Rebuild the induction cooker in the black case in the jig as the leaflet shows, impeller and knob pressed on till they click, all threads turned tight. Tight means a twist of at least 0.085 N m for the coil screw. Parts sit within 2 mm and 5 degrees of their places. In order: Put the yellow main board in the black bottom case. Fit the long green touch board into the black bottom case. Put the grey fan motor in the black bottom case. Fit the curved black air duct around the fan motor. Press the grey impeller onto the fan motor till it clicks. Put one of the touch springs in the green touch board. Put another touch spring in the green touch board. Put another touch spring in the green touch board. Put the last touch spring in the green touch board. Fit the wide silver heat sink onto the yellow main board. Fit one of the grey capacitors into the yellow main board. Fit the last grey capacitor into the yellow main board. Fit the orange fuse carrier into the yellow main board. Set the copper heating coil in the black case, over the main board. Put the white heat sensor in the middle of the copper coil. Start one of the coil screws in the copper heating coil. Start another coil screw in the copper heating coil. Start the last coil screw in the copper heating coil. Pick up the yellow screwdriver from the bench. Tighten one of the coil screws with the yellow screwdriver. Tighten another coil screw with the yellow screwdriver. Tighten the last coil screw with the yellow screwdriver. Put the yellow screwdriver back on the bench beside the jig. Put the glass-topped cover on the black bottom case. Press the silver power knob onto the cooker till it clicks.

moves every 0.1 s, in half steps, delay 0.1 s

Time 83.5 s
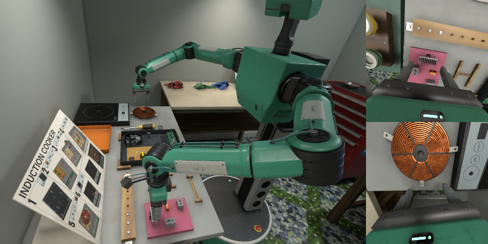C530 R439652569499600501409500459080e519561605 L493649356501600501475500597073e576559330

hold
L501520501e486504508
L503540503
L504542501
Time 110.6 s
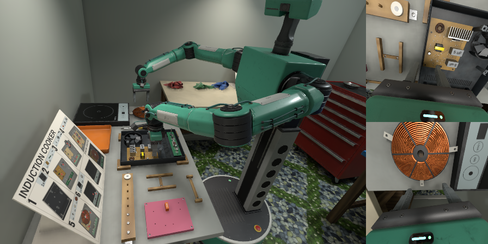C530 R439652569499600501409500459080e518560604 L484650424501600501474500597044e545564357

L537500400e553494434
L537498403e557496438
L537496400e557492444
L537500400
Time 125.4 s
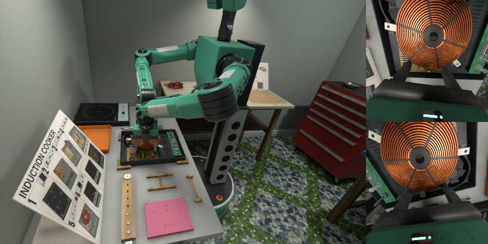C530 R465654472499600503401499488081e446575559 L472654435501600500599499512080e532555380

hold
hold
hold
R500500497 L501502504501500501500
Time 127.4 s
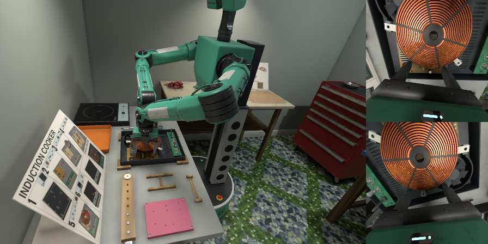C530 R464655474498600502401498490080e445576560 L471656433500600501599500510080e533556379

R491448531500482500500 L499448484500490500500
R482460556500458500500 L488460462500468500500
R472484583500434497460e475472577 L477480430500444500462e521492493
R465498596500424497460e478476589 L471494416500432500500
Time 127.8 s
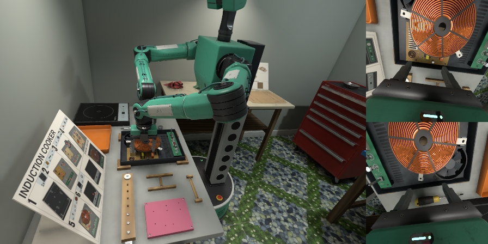C530 R460648485498600501409499460068e441569572 L469649424500600501594500533079e539553377

R463500597501422499470e482478593 L470496415499430499500
R468498596500422500500e488478590 L473498415499432499500
R469498594500422500500e493480588 L474500419499436501500
R468498596501422499500e497478592 L478504435499448501500
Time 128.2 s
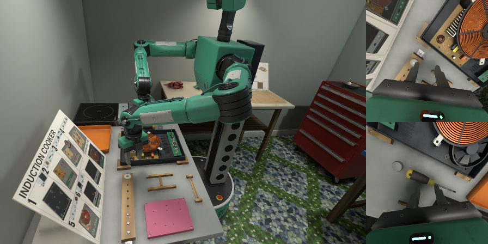C530 R453648506498600501447499415038e438564593 L462649405501600500565499576042e541554377

R466498597501422499500e503482592 L485510453499462501500
R466498594499422499500e509484592 L493508479497480500500
R468500593500424500500e512480589 L499502496
R475510577500438500500e512488567
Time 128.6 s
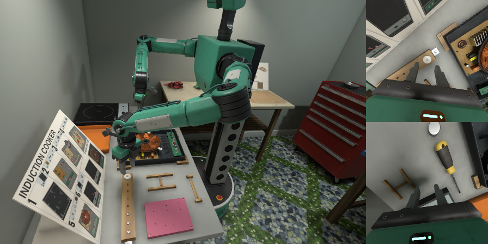C530 R445648527498600500503500400038e440560614 L459651398501600500550500586042e540554377

R482514556501454499500
R490508530500474500500
R497504511
hold
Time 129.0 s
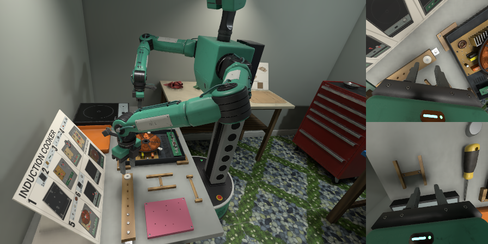C530 R442651535499600500525501403038e441560620 L460651398501600500550500586042e540555377

R501498501
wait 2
R501498504 L501496504
L500496506
hold
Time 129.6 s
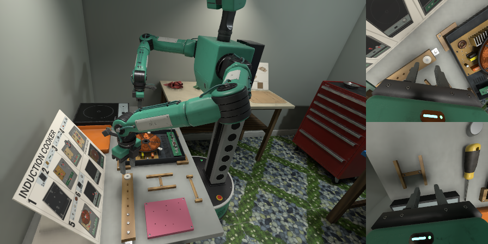C530 R442650535499600500525501403038e441559621 L459651399501600500551500586042e540554377

R500500503
hold
hold
L501516501
L501534501501500501500
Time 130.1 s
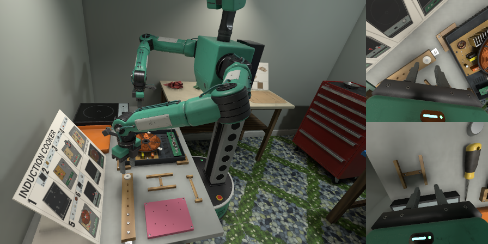C530 R442651535498600500525501403038e441560621 L459652399501600500551500586042e539555377

L500540500
L499538501
L501530501
L503522503500500500460
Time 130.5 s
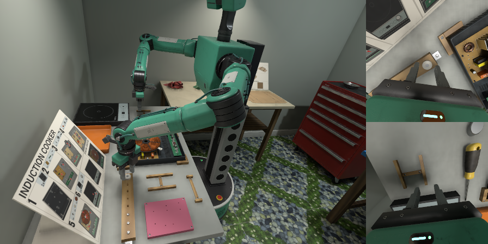C530 R442651535499600500525501403038e441560621 L459661398500600500550499586042e537559378

L503512503500500500460
L500502503500500500470
hold
L501496501
L501472501
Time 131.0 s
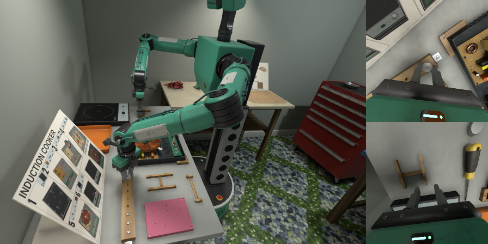C530 R442651535498600500525501403038e441560621 L459662399501600500550499586026e537560378

L501442507500498500500
Re499500499 L508428528500490500500e510470496
L513432551500480500500
L515456575500470500500
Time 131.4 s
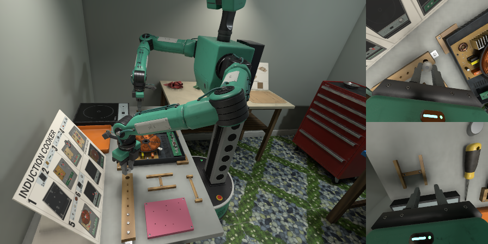C530 R442651535498600500525501403038e441559621 L460651402500600501546499589026e540554377

L516484594500464500500
L519498599499462499500
L520498601501460499500e460494514
L520498601503460500500
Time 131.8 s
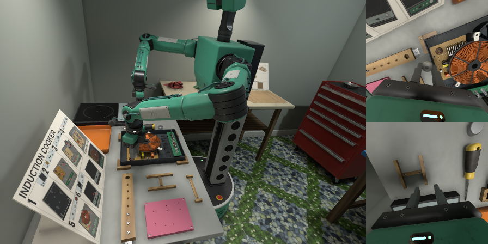C530 R442651535499600500525501403038e441559620 L463647422501600500520500598026e535553379

L520500601500460500500
L519500599500460500500
L519498596500460500500e445504526
L516500579501468499500
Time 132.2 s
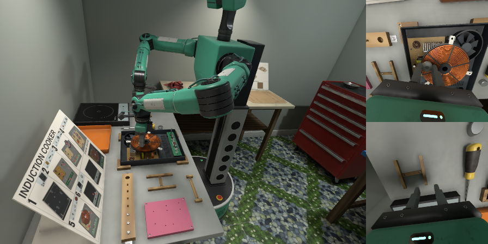C530 R442651535499600500525501403038e441559620 L467647444501600500489500599026e524554383

L512498558501478501500
L508498531501488501500
hold
hold
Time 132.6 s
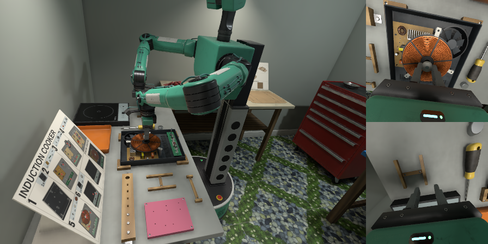C530 R442651535499600500525501403038e441559620 L470647454501600500475500597026e520555385

hold
L501498501
hold
L501506501
L499520501
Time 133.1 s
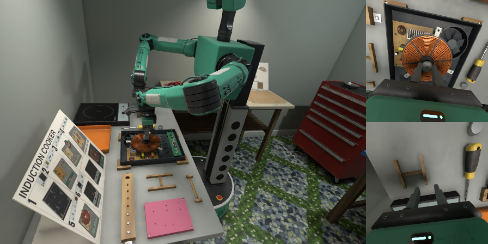C530 R442651535499600500525501403038e441559620 L469648454501600501475500597026e520555385

L499522501
L501514501
L503510500
L501514501500498500500
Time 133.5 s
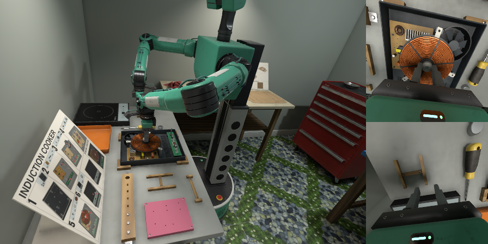C530 R442651535499600500525501403038e441559620 L469651454501600501475500597026e519557386

L501514501
hold
hold
L501504501500500500514
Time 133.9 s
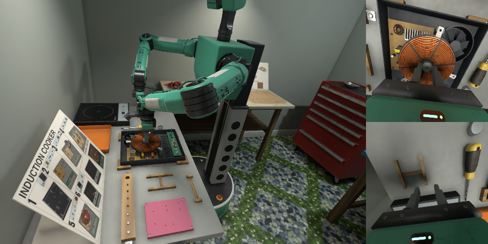C530 R442651535498600500525501403038e441559620 L469653454501600501474500597026e519558386

hold
hold
hold
L501484496
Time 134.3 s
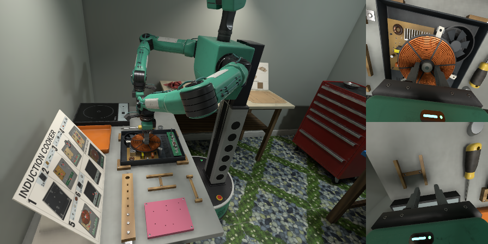C530 R442651535499600500525501403038e441559620 L469654454501600500474500597040e518558386

Re500502500 L500460489e513476493
L502454465
L504472429
L504490404500500500482
